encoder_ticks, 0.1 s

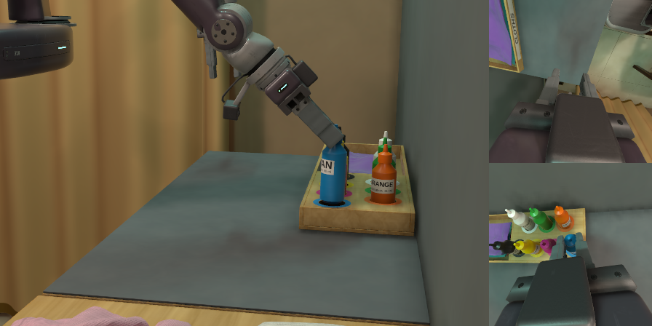R joints -9 30 72 32 12 1 -11, 657 -96 145, 69 11 -71, 15 -99 -1, 21. L joints 18 16 28 105 4 25 -111, 410 295 200, 8 0 -100, -100 -1 -8, 40. Torso joints 818. Base. Camera 724 -1203 337, -17 96 -21, 98 18 1
1949,2394,2865,2416,2186,2055,1917,21,2251,2236,2370,3247,2088,2336,789,40,818,0,0,2048

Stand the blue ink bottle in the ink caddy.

1950,2401,2876,2396,2188,2056,1915,16,2251,2235,2370,3247,2088,2336,789,40,818,0,0,2048
